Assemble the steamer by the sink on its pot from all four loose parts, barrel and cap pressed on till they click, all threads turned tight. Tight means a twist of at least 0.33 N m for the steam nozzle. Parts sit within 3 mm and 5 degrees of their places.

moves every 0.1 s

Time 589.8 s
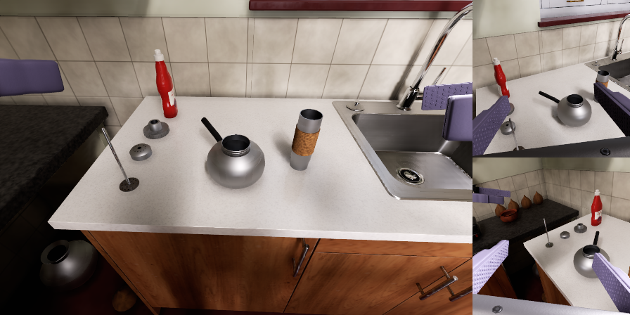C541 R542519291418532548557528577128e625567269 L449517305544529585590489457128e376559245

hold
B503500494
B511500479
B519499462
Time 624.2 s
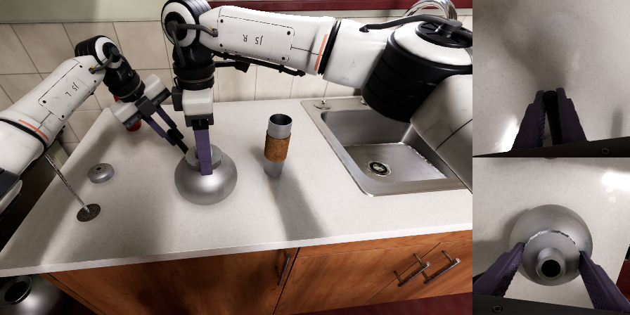C541 R485580344500600500514500401081e551520311 L460591377535591523573458553017e426545289

hold
hold
hold
hold
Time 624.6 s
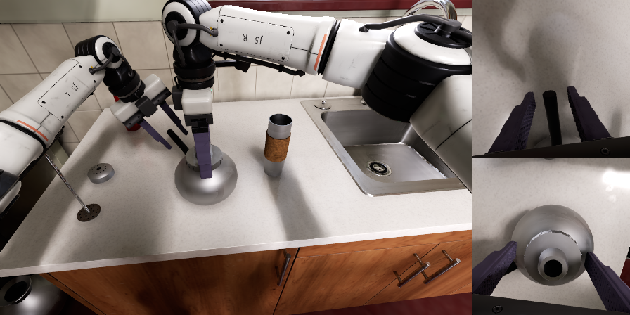C541 R485580345500600500512500401104e551520311 L460591377535591524573458554049e425545289

hold
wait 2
R500490500 L496490497
R500480500501499500492 L491477493501501500500
R501470500502496499500 L485464488504503502500
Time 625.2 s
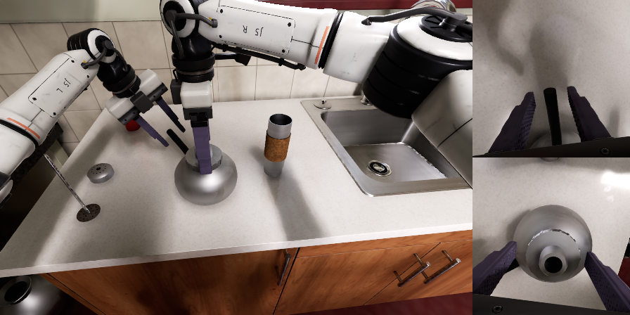C541 R485576345500600500512500401104e551517310 L458586376535591524573458554049e422544288

R502466500504493498500 L481459484507506505500
R504469501506488497500 L478461477510509507500
R507475501507484497500 L477467470511510508500e461507481
R511479501508483497500 L476472465512511508500e461511477
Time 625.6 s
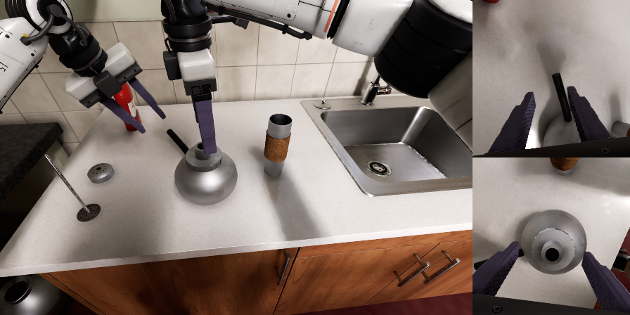C541 R487562345503600509529507405096e551510308 L449569366529590534582459539049e407545282

R514480500509484496500 L477474463512512509500
R516482499509484496500 L477476462512511509500
R517484499508483496500 L477477461512511509500
R519486499508483496500 L476479461512512509500
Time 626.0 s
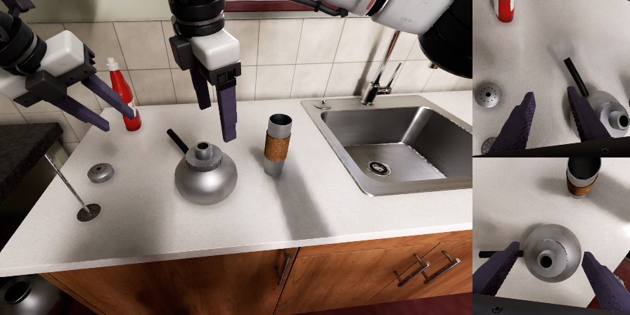C541 R494554345505597523553517417096e560505307 L438558350523585547592466517049e390547269

R520487499508483496500 L477480460512512509500
R520489498508483496500 L477482459512511508500
R521491498508484496500 L476483459512512508500
R521492498508484496500 L476485458512512509500
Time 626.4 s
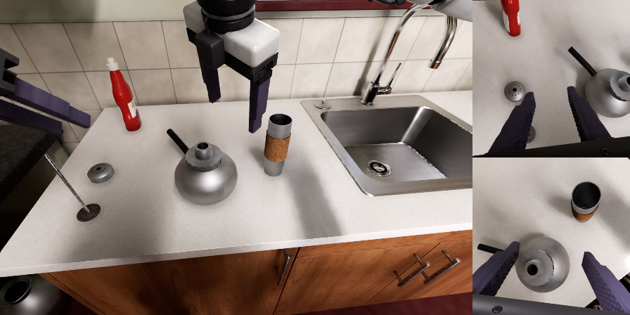C541 R503550344503593537573523436096e573502305 L428550332521578559597477495049e376548250

R520493498508484497500 L477488460512511509500
R517496498506487497500 L481494467510509507500
R513498498504491498500 L485499475507507505500
R510498500504492498500 L486502480506506504500
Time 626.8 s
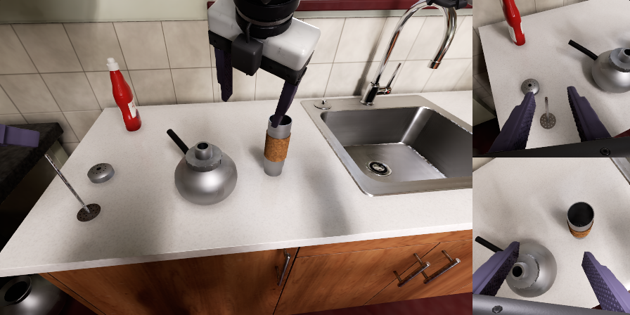C541 R510547343498589546585525454096e584503302 L419547317521570568597490479049e367546225

R511498499504491498500 L488503481506505504500
R515498498505489497500 L493508488506506504500
R520499497507486497500 L496514496506506504500
R522501498508484496500 L497511501504503503500
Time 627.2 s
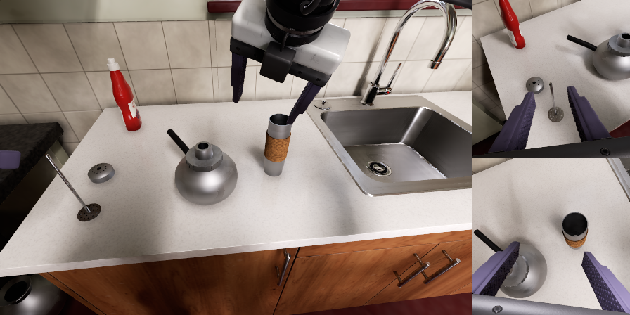C541 R516547342493585553593525472096e594505299 L416551312523565572596499470049e368525197

R522502498508483496500 L498504501
R520503497508483496500
R520504497508483496500
R520505498508483496500
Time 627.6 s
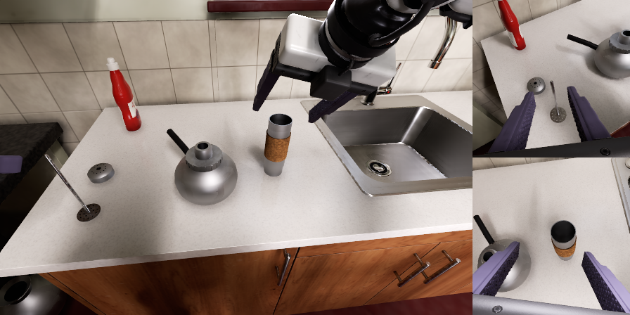C541 R526548341483578560598521500096e610512292 L416552312523564573595500470049e369523195

R520507498508484497500
R519509498508484497500
R518511498508483496500
R516513499508483496500
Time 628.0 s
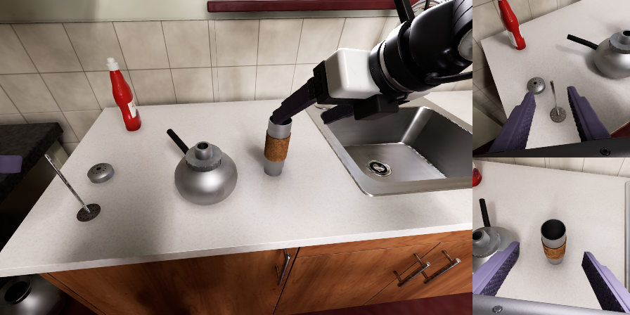C541 R534552340471571564595514527096e624522280 L416552312523564573595500470049e369523195

R515515500508483496500
R511517502508483496500
R506518504508484497500
R501515505507488497500
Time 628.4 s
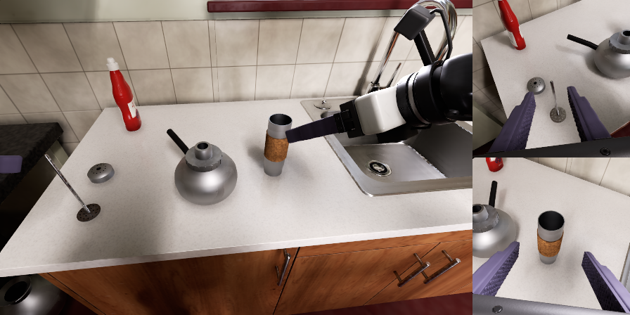C541 R539559341459565563586504552096e633530267 L415552312523564573595500470049e369523195

R498510505505492498500
R498505503502495499500
hold
R500500500
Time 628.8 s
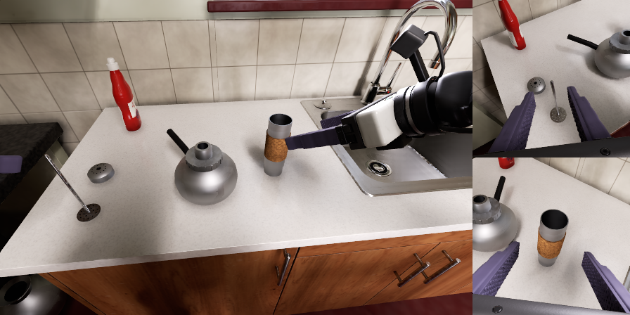C541 R538561343455563563581500559096e634532265 L415552312523564573595500470049e369523195

hold
hold
R496504504
R492510510
R485520520e490496521
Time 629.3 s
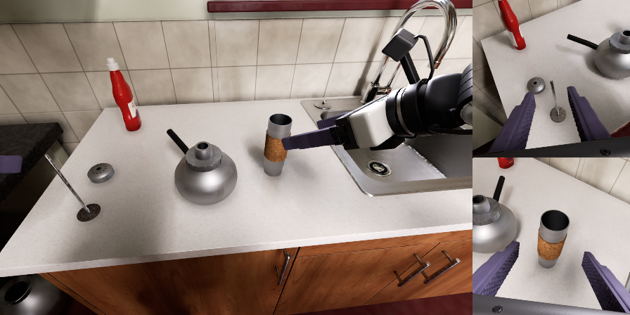C541 R537563345455563563581500559096e633532268 L416552312523564573595500470049e369523195

R479528529
R476531532
R477532531
R482525525
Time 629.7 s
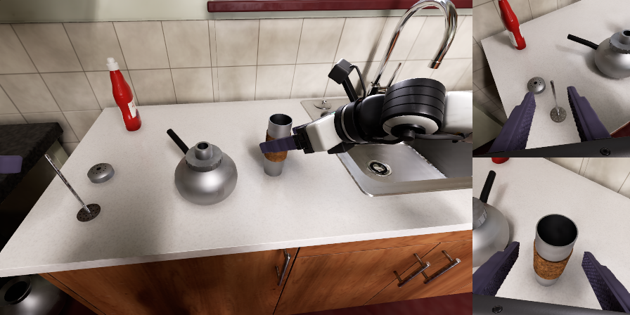C541 R527576358455564562581500559096e624532282 L416552312523564573595500470049e369523195

R488517517
R493510509
R496505504
R499501502
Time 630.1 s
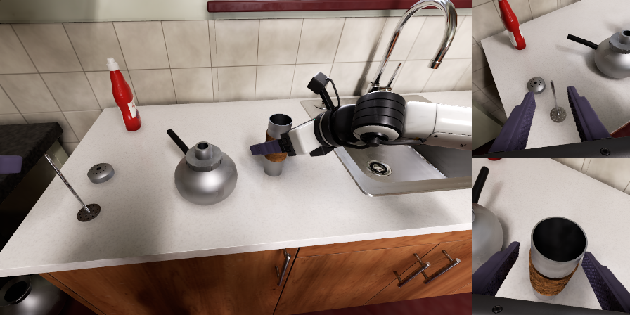C541 R523582363455564563581500559096e621534287 L416552312523564573595500470049e369523195

R500500501
R500500500500500500460
R500500500500500500460
R500500500500500500460
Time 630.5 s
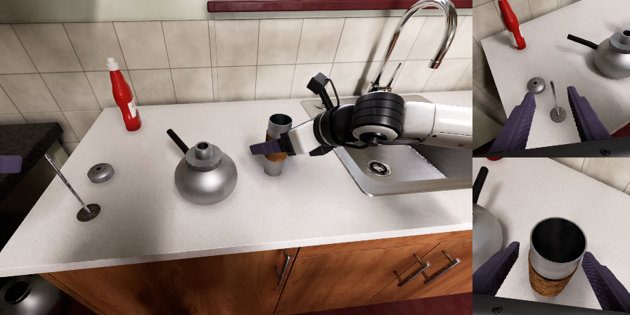C541 R523582363455563563581500559093e620534287 L415552312523564573595500470049e369523195

hold
R500500500500500500460
R500500500500500500460
R500500500500500500490
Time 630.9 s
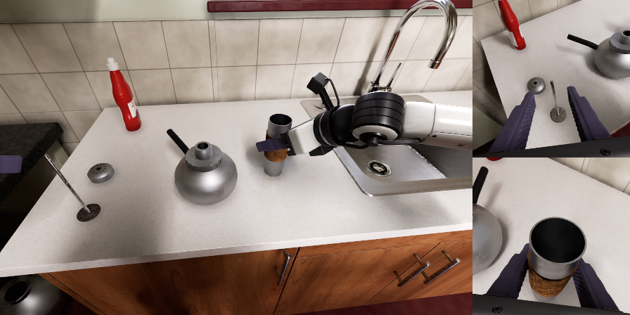C541 R523582363455563563581500559056e620534287 L415552312523564573595500470049e369523195

R500500500500500500490
R500500500500500500490
hold
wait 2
R500492500
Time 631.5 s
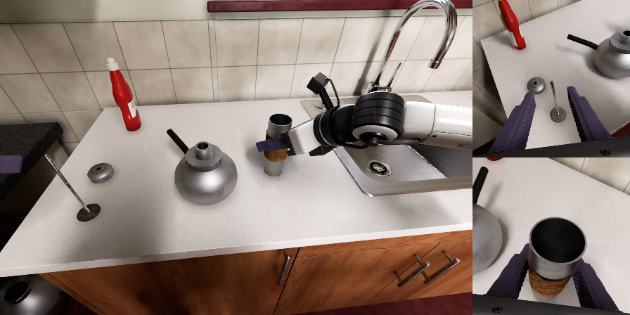C541 R523582363455564563581500558056e620534287 L415552312523564573595500470049e369523195

R499483499
R495468498
R490457497e492481506
R481452495e488476510
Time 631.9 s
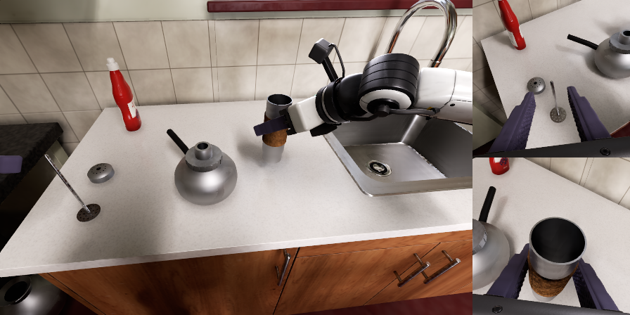C541 R520567362455564563581500558056e619529288 L415552312523564573595500470049e369523195

R472454492
R464459490
R459464488
R455470487
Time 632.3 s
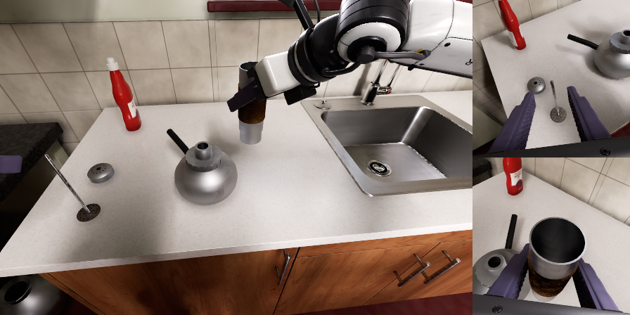C541 R504549357455564563581500558056e608519296 L415552312523564573595500470049e369523195

R453476486e460475518
R453482486
R456489487
R468498490
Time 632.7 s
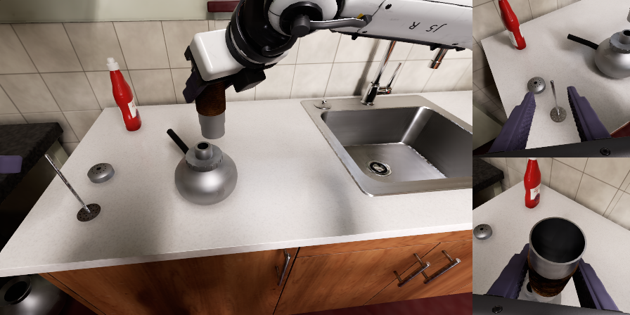C541 R484543351455564563581500558056e591510303 L416552312523564573595500470049e369523195

R483505495
R494506498
hold
hold
hold
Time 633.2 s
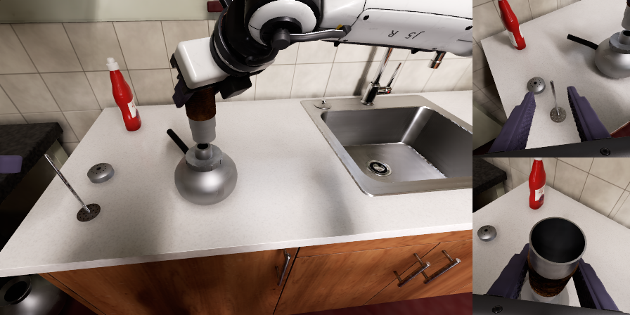C541 R481545350455563563581500559056e586510305 L416552312523564573595500470049e369523195

R498505498
R496511497
R496517497
R498519498
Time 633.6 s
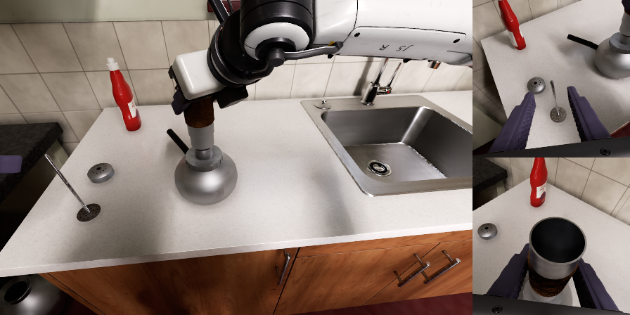C541 R480549350455563563581500558056e586512306 L415552312523564573595500470049e369523195

R499514499
R500508500
hold
hold
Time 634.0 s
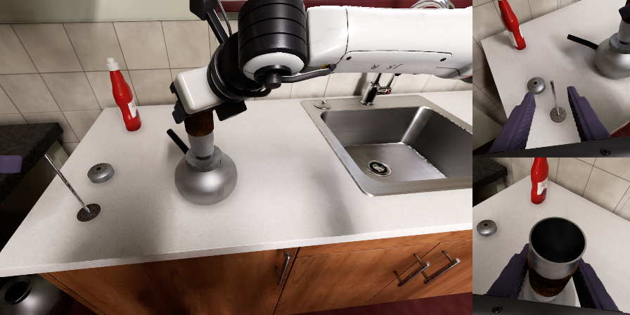C541 R480553350455563563581500559056e585514306 L415552312523564573595500470049e369523195

hold
R500508500
R500513500499500500500
R500518500498500499500
R499519500497500498500e497503502
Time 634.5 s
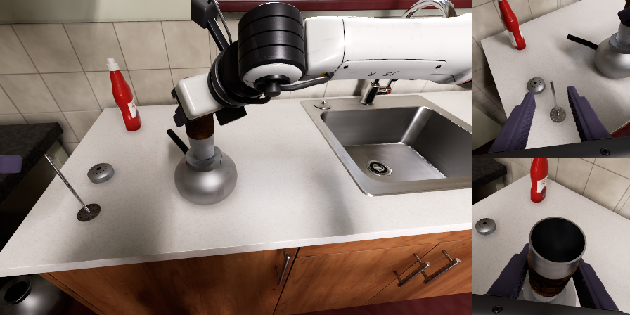C541 R480555350455563563581500558056e585515307 L415552312523564573595500470049e369523196

R499522500496500498500e496504502
R499526500496500498500e497507503
hold
R500520500
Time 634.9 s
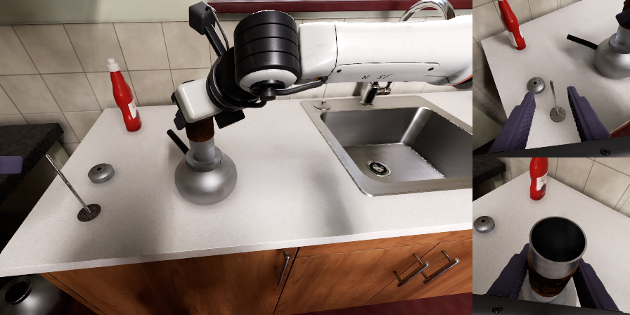C541 R480557350456564563581499558056e584515307 L415552312523564573595500470049e369523196

R500514499497500499500
R500508499498500500500
R500501498
R500496498499500501500
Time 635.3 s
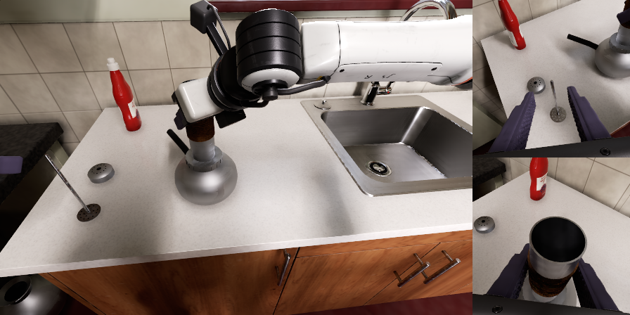C541 R480556350456564563581499558056e585515307 L415552312523564573595500470049e369523195

R500495498
hold
hold
R500496500
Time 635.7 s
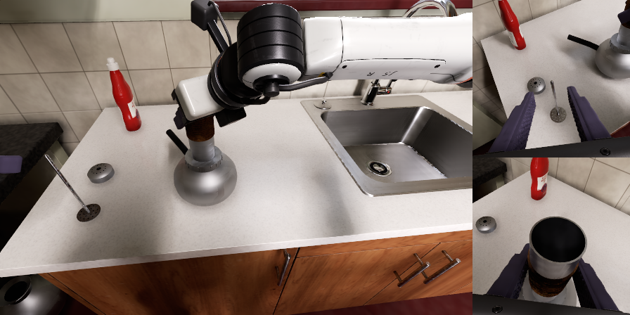C541 R480556349455564562581501558056e585515306 L415552312523564573595500470049e369523195

R500497500501500500500
hold
R500501499
R500502499500500500536
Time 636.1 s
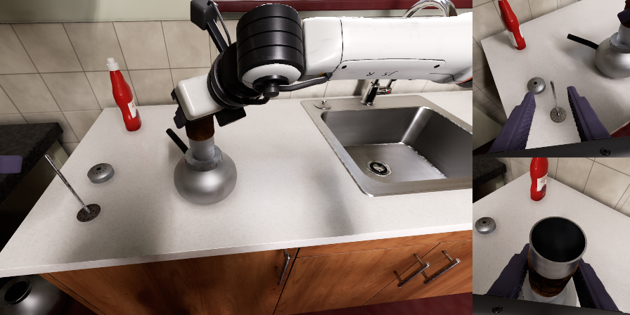C541 R480556349455564563581500558056e585515307 L416552312523564573595500470049e369523195

hold
hold
hold
R501501499500500500500
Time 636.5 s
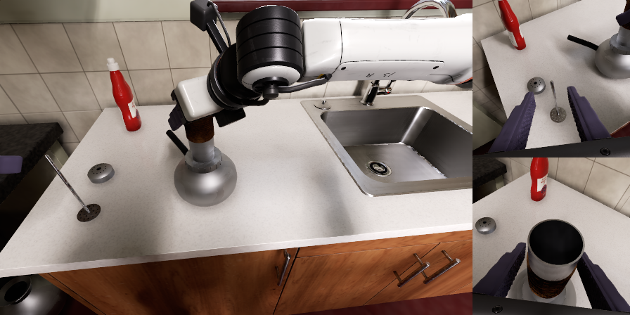C541 R480556350455564563581500558088e585515307 L416552312523564573595500470049e369523195

hold
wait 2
R500501500
hold
hold
